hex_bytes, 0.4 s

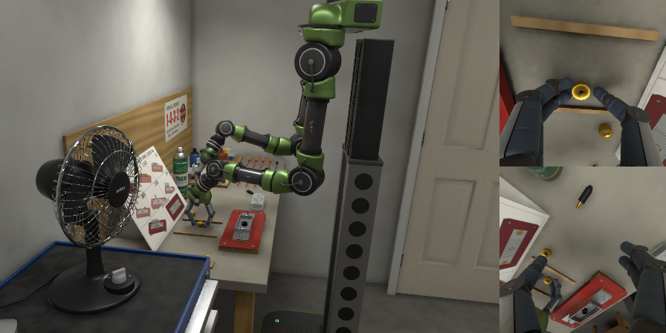R -147 579 1614, 0 100 0, 79 0 61, 108, tips 0 -63 146, 12 62 147, -12 62 147. L -168 682 1426, 0 100 0, -99 -1 13, 31, tips 0 24 146, 12 -23 147, -12 -25 147. Base. Camera 700, 1 30 95, 100 -4 0

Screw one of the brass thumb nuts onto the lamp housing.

800800800800800800232800800800800800800800800800800800800800800800E4780079E80080086080080085F806800800800
